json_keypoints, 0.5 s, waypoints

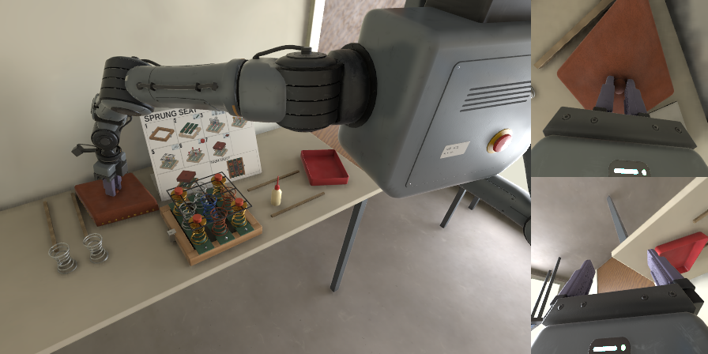R 251 -243 109, 35 0 -94, 33 94 12, 94. L 512 619 59, 8 13 -99, 85 -53 0, 22. Base. Camera -395 484 773, 72 -30 -62, -35 -94 5
{"right": {"points": [209.9, -243.6, 221.8, 232.7, -296.8, 102.3, 270.0, -189.9, 116.2]}, "left": {"points": [502.5, 603.8, 177.5, 529.9, 607.9, 58.8, 494.3, 629.9, 58.8]}, "base": [0.0, 0.0, 0.000]}

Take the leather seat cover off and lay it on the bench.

{"right": {"points": [210.6, -244.0, 221.9, 232.8, -296.7, 102.0, 269.2, -189.5, 115.9]}, "left": {"points": [502.4, 603.7, 177.4, 537.6, 603.0, 58.9, 486.5, 634.8, 58.8]}, "base": [-0.4, -0.1, 0.000]}
